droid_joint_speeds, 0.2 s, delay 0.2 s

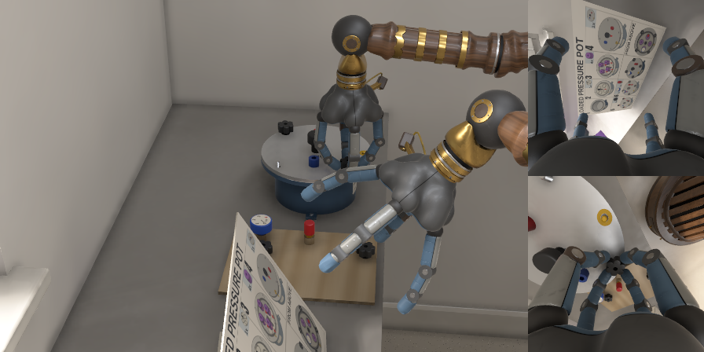R joints -11 -8 27 103 4 -96 -101, 459 -369 131, 0 1 -100, 6 100 1, 35, tips 0 -29 179, 25 0 179, 0 26 180, -25 0 179. L joints 77 48 -131 126 -2 -70 119, 556 150 291, 64 -9 -76, -54 -76 -36, 195, tips 0 110 179, 110 0 179, 0 -110 179, -110 0 179. Torso joints 630. Base. Camera 810 1204 1078, -9 -85 -52, -99 12 -2

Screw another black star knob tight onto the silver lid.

[0.18, 0.00, -0.16, 0.01, -0.04, 0.02, 1.72, 0.92, 0.000, 0.092, -0.051, -0.117, 0.000, -0.085, 0.001, -0.130, -0.082, 0.126, -0.002, -0.081, 0.00, 0.00, 0.00, 0.00, 0.00, 0.00, 0.00, 0.00, 0.000, 0.000, 0.000, 0.000, 0.000, 0.000, 0.000, 0.000, 0.000, 0.000, 0.000, 0.000, 0.000, 0.000, 0.000, 0.00]
